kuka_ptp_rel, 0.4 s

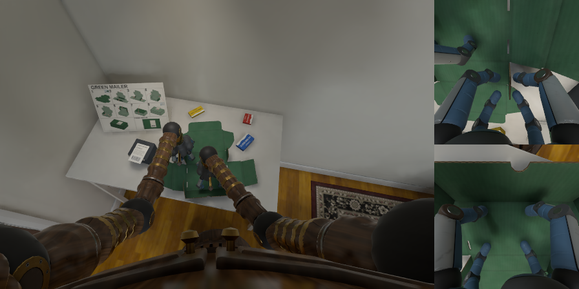R joints -46 9 19 65 -3 -74 -18, 505 12 20, 0 0 -100, 69 72 0, 107, tips 0 -68 179, 67 -2 178, 3 59 178, -68 -2 178. L joints 3 14 -14 64 8 -73 -35, 637 146 59, 7 -8 -99, -71 69 -11, 45, tips 0 33 179, 32 0 179, 0 -32 179, -32 0 179. Torso joints 714. Base. Camera 95 -4 1140, 48 -3 -88, -6 -100 0

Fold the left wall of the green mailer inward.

R: PTP_REL {A1 0.06, A2 0.13, A3 0.03, A4 -0.13, A5 -0.03, A6 -0.04, A7 -0.08}
R: GRIP(106.4)
R: SET_thumb({thumb_x 0.0, thumb_y -0.9, thumb_z 0.0})
R: SET_index({index_x -1.3, index_y -3.1, index_z -0.7})
R: SET_ring({ring_x -1.1, ring_y -5.5, ring_z -1.2})
L: PTP_REL {A1 0.00, A2 0.19, A3 0.02, A4 -0.31, A5 0.07, A6 0.08, A7 -0.06}
L: GRIP(19.3)
L: SET_thumb({thumb_x 0.0, thumb_y -15.8, thumb_z 1.2})
L: SET_index({index_x -11.7, index_y 0.2, index_z 0.3})
L: SET_middle({middle_x 0.2, middle_y 11.5, middle_z 0.3})
L: SET_ring({ring_x 11.5, ring_y 0.1, ring_z 0.2})
